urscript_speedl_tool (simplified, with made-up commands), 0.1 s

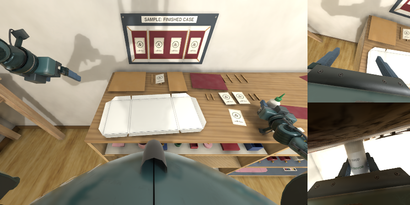R 583 437 382, 41 19 89, -91 -1 42, 41. L -354 265 365, 0 82 57, 100 0 0, 110. Base. Head 0 48. Camera 487, 0 74 67, 100 0 0

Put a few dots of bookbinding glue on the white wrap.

right: speedl(in_tool([0.000, 0.000, 0.000, 0.00, -0.04, -0.01]), a=5)
right: rq_move(182)
left: speedl(in_tool([0.000, 0.000, 0.000, 0.00, 0.00, 0.00]), a=5)
left: rq_move(0)
set_base([0.000, 0.000, 0.00])
set_head([0.00, 0.00])
